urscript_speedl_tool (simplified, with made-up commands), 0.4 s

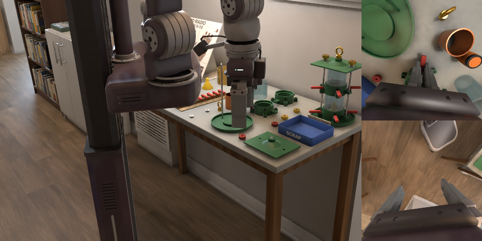R 108 355 797, 0 100 0, 24 0 97, 94. L 237 642 1525, 0 100 0, 7 0 100, 11. Base. Camera 686, -2 42 91, 100 6 0

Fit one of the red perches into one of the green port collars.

right: speedl(in_tool([0.000, 0.000, 0.000, 0.00, 0.00, 0.00]), a=5)
right: rq_move(0)
left: speedl(in_tool([0.001, -0.001, 0.016, 0.00, 0.00, 0.00]), a=5)
left: rq_move(255)
set_base([0.000, 0.000, 0.000])
